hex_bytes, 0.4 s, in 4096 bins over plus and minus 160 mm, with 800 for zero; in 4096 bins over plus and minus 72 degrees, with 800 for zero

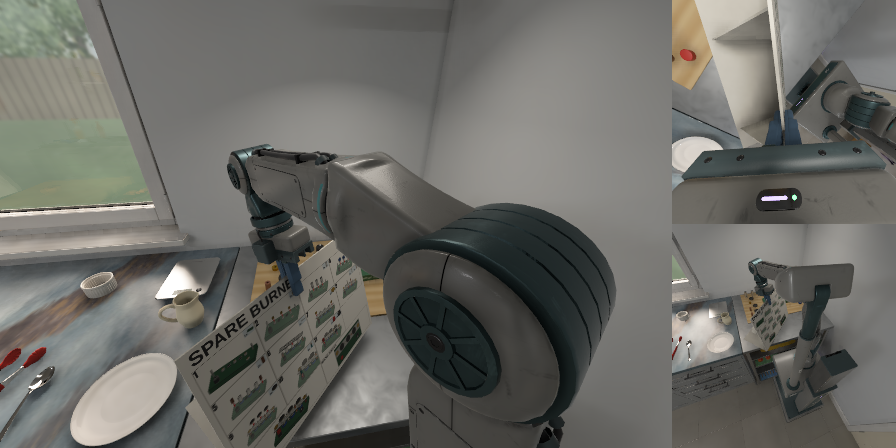R -78 332 359, 21 97 -14, 79 -26 -55, 3. Base. Camera 1547, 0 48 88, 100 0 0

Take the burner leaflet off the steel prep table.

28D6C77C3806875657FFF800800800
